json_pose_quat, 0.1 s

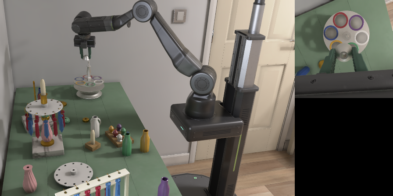R 567 -467 255, -7 -25 -97, -96 28 0, 32. Base. Camera 785 1353 867, -28 -86 -43, -96 29 6
{"arm": {"position": [0.567, -0.467, 0.255], "rotation": [0.104, 0.594, -0.794, 0.078], "gripper": 0.032}, "base": [0.000, 0.000, 0.000]}

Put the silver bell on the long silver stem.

{"arm": {"position": [0.564, -0.471, 0.255], "rotation": [0.105, 0.594, -0.794, 0.079], "gripper": 0.001}}
